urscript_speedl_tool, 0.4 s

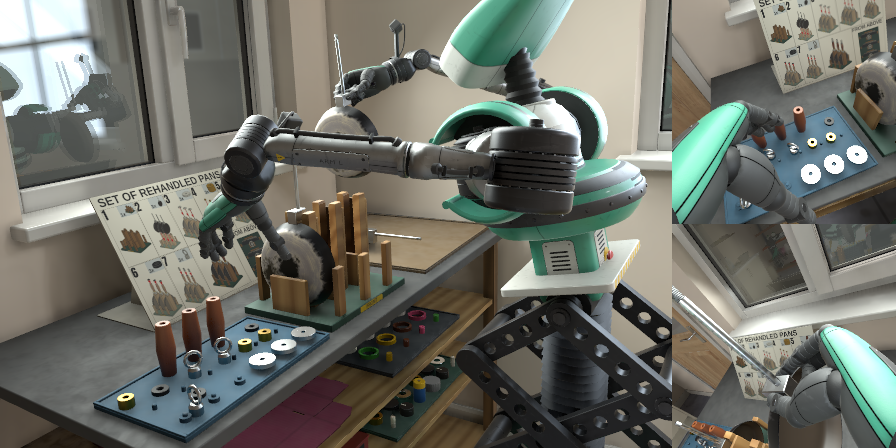R 13 65 1467, -50 44 -75, -83 0 55, 8, tips 15 29 124, 16 60 126, 7 45 62, -10 43 56, -22 41 51. L -141 258 891, 24 91 35, 83 -1 -55, 96, tips 15 12 123, 21 -106 124, 4 -106 125, -13 -107 122, -28 -104 102. Base. Camera 490, -1 25 97, 100 6 0

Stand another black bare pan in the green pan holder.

speedl(in_tool([0.106, -0.051, 0.169, 0.00, 0.00, 0.00]), a=5) # right
rq_move(255) # right
set_thumb([0.000, 0.000, 0.000]) # right
set_index([0.000, 0.000, 0.000]) # right
set_middle([0.000, 0.000, 0.000]) # right
set_ring([0.000, 0.000, 0.000]) # right
set_little([0.000, 0.000, 0.000]) # right
speedl(in_tool([0.000, 0.000, 0.000, 0.00, 0.00, 0.00]), a=5) # left
rq_move(0) # left
set_thumb([0.000, 0.000, 0.000]) # left
set_index([0.000, 0.000, 0.000]) # left
set_middle([0.000, 0.000, 0.000]) # left
set_ring([0.000, 0.000, 0.000]) # left
set_little([0.000, 0.000, 0.000]) # left
set_base([0.000, 0.000, 0.000])
